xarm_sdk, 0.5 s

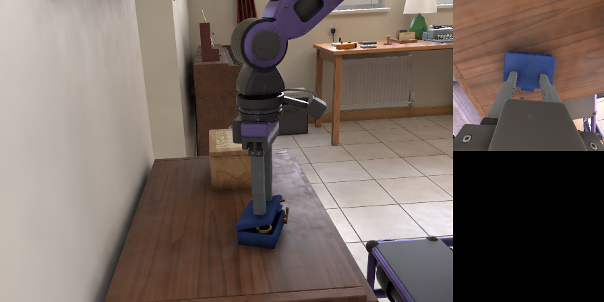R 596 123 821, 0 -1 -100, -35 -94 1, 38. Camera 664 710 1115, -2 -94 -33, -100 4 -5
arm.set_servo_cartesian([595.6, 123.0, 821.5, 179.4, 0.0, -20.6])
arm.set_gripper_position(404)

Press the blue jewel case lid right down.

arm.set_servo_cartesian([590.2, 124.5, 809.9, 179.3, 0.1, -20.6])
